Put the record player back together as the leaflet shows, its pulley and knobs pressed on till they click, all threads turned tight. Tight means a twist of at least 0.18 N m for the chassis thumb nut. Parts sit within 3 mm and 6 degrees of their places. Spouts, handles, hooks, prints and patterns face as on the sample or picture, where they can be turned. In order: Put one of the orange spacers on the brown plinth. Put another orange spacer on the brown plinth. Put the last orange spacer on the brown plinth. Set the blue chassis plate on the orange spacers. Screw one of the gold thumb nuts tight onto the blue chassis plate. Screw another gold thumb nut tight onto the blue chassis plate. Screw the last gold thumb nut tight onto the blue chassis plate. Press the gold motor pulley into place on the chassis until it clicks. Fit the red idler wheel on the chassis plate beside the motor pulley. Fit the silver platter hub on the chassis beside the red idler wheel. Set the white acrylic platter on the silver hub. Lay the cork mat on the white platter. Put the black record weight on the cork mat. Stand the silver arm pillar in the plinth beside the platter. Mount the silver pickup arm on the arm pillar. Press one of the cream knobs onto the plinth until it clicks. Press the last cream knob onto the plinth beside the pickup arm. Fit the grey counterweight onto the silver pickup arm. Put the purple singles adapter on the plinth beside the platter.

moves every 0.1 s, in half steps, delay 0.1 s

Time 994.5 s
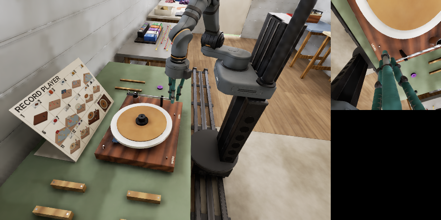C541 R517627408500600500402499480024e546521445

B499568500
B499564500
B500560500
B501554500
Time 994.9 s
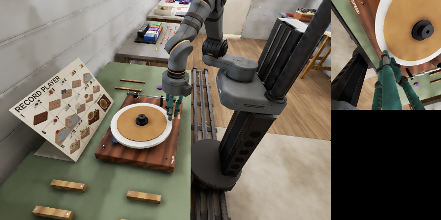C541 R514627379499600500402499480024e543521417

B500548500
R501500502 B499541500
B500534500
B500525500
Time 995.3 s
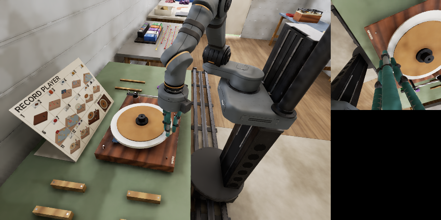C541 R511627360500600500402500480024e540521399

B500516500
B500507500
hold
hold
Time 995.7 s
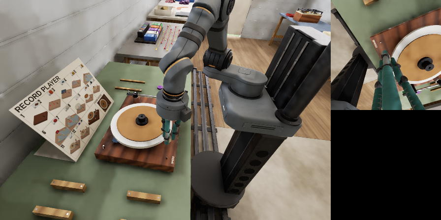C541 R510627354500600500402500480024e540521395

hold
hold
hold
hold
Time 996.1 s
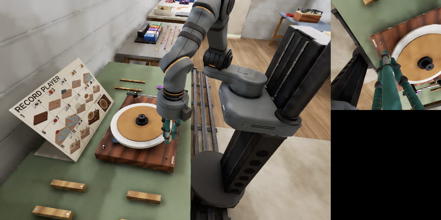C541 R510627354500600499402499480024e540521395

hold
R496506484
R493516469
R489532448
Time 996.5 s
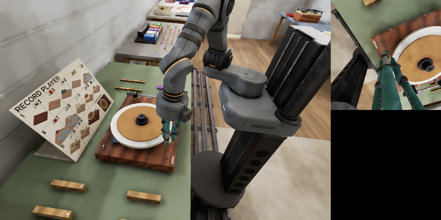C541 R509628351500600500402500480024e538523392

R486544439
R491544459
R496536484
R500522500
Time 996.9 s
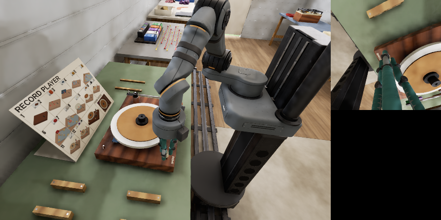C541 R507637342500600500402500480024e534529382

hold
hold
hold
R507506508
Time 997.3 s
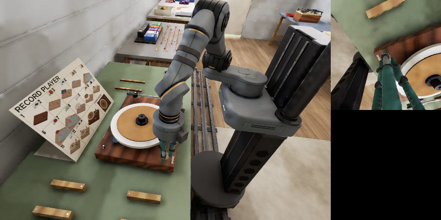C541 R508638342500600499402499480024e534529383

R512510515
R510510515
R506510511
R503512503
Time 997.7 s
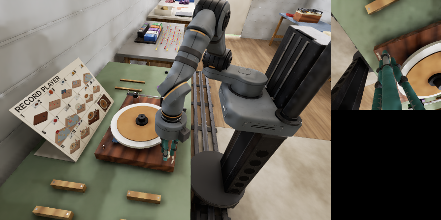C541 R510640345499600499402499480024e535529384

R500514500
R500514500
R500514500
R500516500
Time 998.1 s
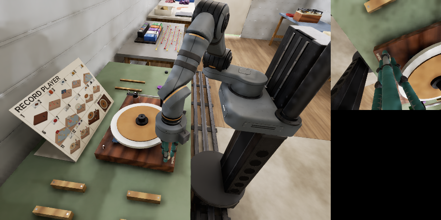C541 R510643345500600500402500480024e534531383

R500518500
R500514500
hold
hold
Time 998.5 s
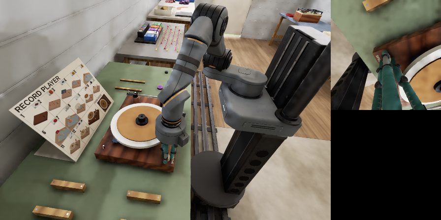C541 R510646345499600500402499480024e534532382

R500510500
R500518500
R500524500
R500528500
hold
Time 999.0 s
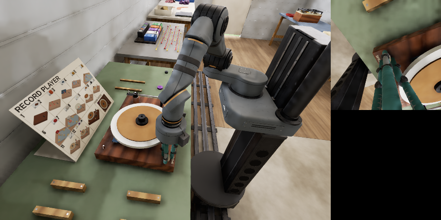C541 R510646345499600499402499480024e534533382

hold
R500512500
R500500500
R500498500
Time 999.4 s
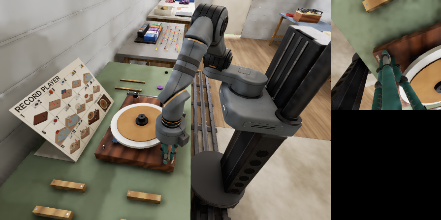C541 R510646345500600499402499480024e534532382

hold
hold
R500498500500500500512
R500500500
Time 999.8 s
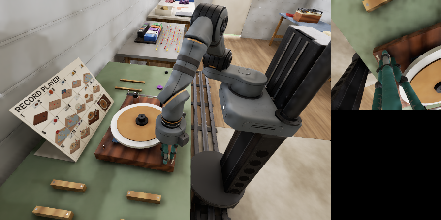C541 R510646345499600499402499480025e534532382

hold
hold
hold
hold
hold
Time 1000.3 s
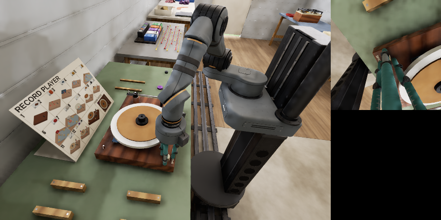C541 R510646345499600499402499480036e534532382

R500480500
R501456502500502500500
R502430512502506499500
R502416529502508499500
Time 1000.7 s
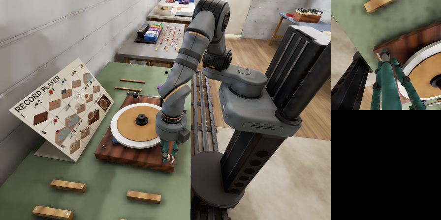C541 R510638346499600499402499482036e536527386

R505430560500508500500
R508456591500508500506
R512480607501510497500
R511494611501510497500
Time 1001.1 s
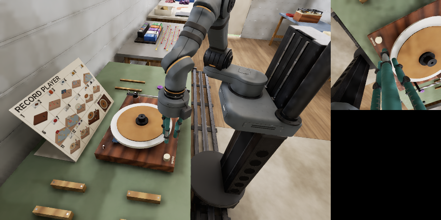C541 R511627363499600499401499488041e542518401

R511502611502508499500
R511500611502508499500
R511500611502508499500
R509500610502510499500
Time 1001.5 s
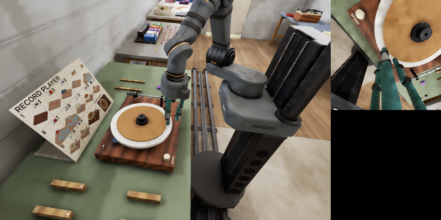C541 R514627387499600499400499494042e547514417

R511500609502510499500
R511500611502508499500
R511502611500508500500
R511502609499510498500
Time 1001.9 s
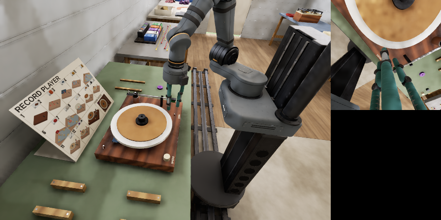C541 R516627411499600499400499501042e554511431

R511500609502510499500e529502555
R511500609502508499500
R511502609502508499500
R508504608502508499500
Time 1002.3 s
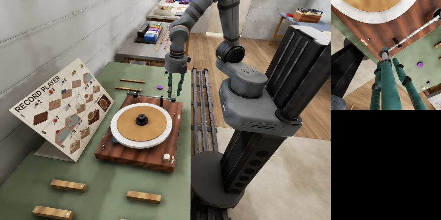C541 R518627435500600498400500508042e559512443

R508512608502508499500
R510518607503510501500
R510522607503510501500
R507522606502508499500
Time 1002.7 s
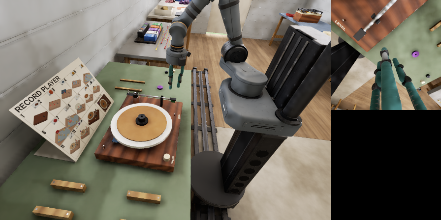C541 R520631458500600499401500514042e560513453

R508522608502508499500
R508522608503510501500
R510522607503510501500
R507522606503508501500
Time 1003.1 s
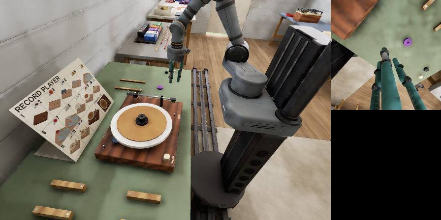C541 R523635481500600499402500520042e559518466

R507522606503508501500
R508524608502508499500
R508524608502510499500
R506522609503510501500
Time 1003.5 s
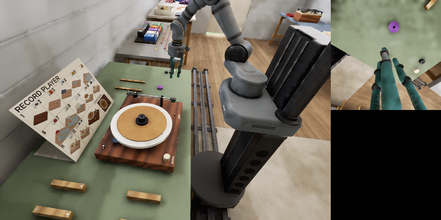C541 R525640505500600498404501527042e557525479

R506522609503508501500
R508522608503508501500
R508522608503508501500
R505522607503510501500
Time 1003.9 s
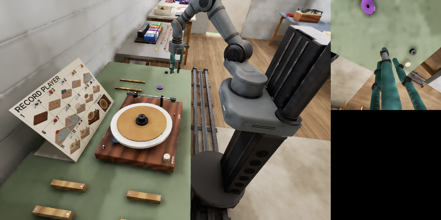C541 R527645528500600498405500533042e557535493

R505524607502510499500
R506522602502508499500
R505518583503506501500
R502512557503504501500
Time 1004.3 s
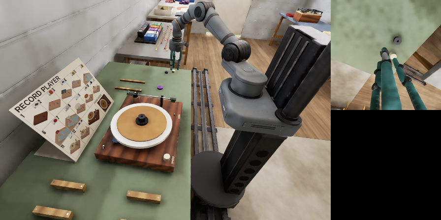C541 R529650549500600498408501539042e557550505

R500504528
R497500510
hold
hold
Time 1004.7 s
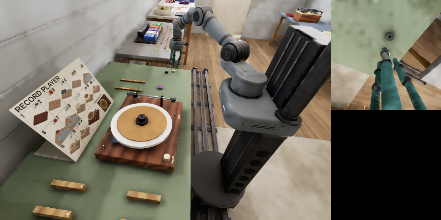C541 R529650553500600499408500539042e557553507

hold
hold
R498512501
R496524501
R496538501
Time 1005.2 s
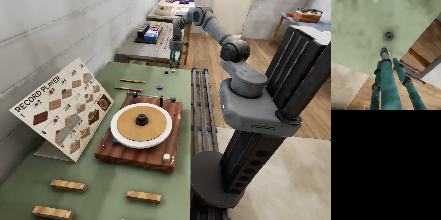C541 R529652553500600499408500539042e556554507

R499542503
R500534500
R500520500502500499460
R500508500502500499460
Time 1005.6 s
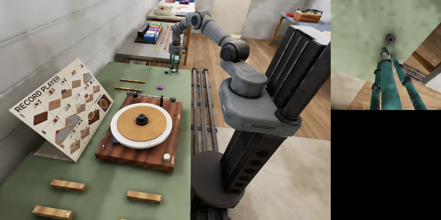C541 R529659553500600499408500539042e555559508

R500504500500500500460
hold
hold
hold
